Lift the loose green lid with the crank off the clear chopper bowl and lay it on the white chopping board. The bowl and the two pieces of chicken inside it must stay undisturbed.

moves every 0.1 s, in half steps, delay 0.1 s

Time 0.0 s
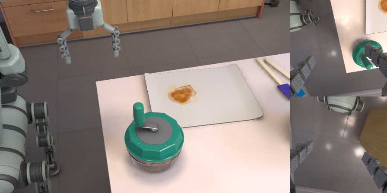C544 R349650389500600500598500520116e270613412 L465635426500600500598500520116e390605451

hold
L502502498498498498500
L506504497496496499500
L509506495493494497500
L513510490489490494500
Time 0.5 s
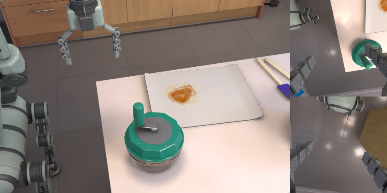C544 R349650389500600500598500520116e270613412 L466636425501600497597499523116e389605451

L516514485482484491500e476502487
L520516483478480487500e470506476
L525520478476478486500e470508474
L529524475476478486500e475510471
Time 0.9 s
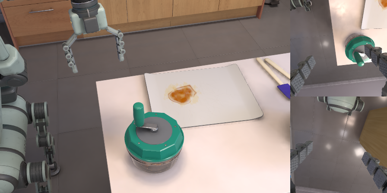C544 R349651389500600500598500520116e270613412 L470639421511598482593496537116e384606447

L531526475476478487500e478514465
L532526473478478487500e481512468
L535526475478478485500
L533526475476478486500
